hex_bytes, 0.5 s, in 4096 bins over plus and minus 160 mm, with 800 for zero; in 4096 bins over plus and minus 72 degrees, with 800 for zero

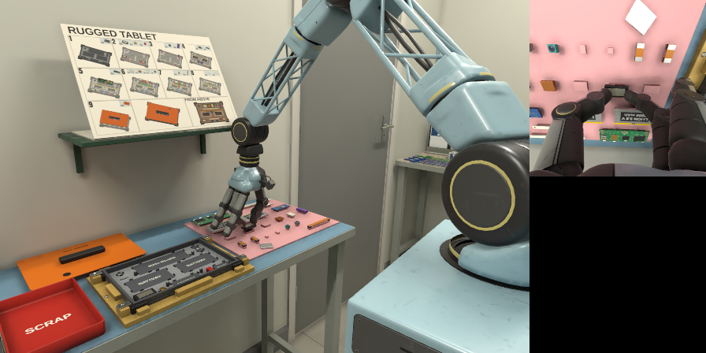R -53 410 1044, -4 100 5, -75 1 -67, 20, tips 0 -22 176, 30 103 173, 0 21 178, -30 104 173. Base. Camera 461, 0 25 97, 100 0 0

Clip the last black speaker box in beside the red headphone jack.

A03B1B6377F17FB803F6F800800800800800800800800800800800800800800800
